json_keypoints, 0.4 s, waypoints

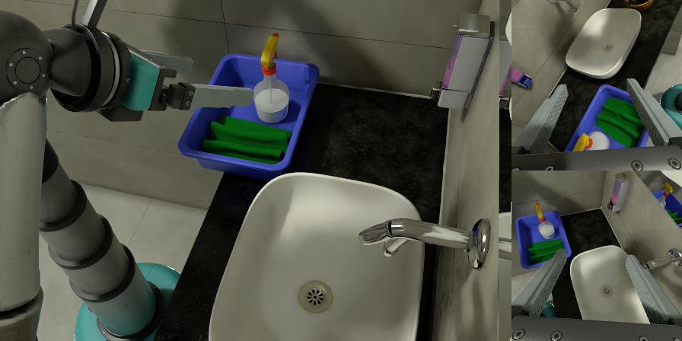R 270 -315 537, 73 27 -63, 36 -93 2, 80. L 398 91 417, 3 -80 -60, -94 18 -29, 80. Camera 146 -707 886, 24 58 -78, 88 -47 -8
{"right": {"points": [181.8, -346.9, 612.7, 251.6, -268.0, 536.5, 287.6, -361.2, 538.5]}, "left": {"points": [394.3, 187.6, 488.1, 350.5, 100.2, 402.4, 444.6, 82.3, 431.0]}}

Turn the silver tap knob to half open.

{"right": {"points": [193.2, -358.8, 598.0, 268.8, -293.5, 521.4, 291.8, -366.0, 520.0]}}
